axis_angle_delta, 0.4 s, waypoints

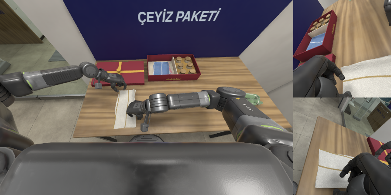R 239 67 79, -8 5 -100, 36 93 1, 16, tips 15 25 124, 15 69 125, 6 43 74, -10 40 66, -21 39 60. L 426 170 79, -8 -5 -100, -41 91 -1, 16, tips 16 -25 124, 15 -68 125, 6 -43 74, -10 -40 66, -22 -39 59. Base. Head 0 60. Camera 64 1 616, 49 0 -87, 0 -100 0

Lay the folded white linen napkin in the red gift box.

right position: 2.9 -0.6 1.1; rotation: 0.10 0.17 -0.98 22.6; gripper: 1.6; thumb: 0.0 -0.1 0.0; index: 0.0 0.0 0.0; middle: 0.0 0.1 0.0; ring: 0.0 0.0 0.0; little: 0.0 0.0 -0.1
left position: -3.3 4.8 1.2; rotation: -0.13 0.18 0.97 21.0; gripper: 1.6; thumb: 0.0 0.0 0.0; index: -0.1 0.0 0.0; middle: 0.0 0.0 0.0; ring: 0.0 0.0 0.0; little: 0.0 0.0 0.0
base: 0.0 0.0 0.0
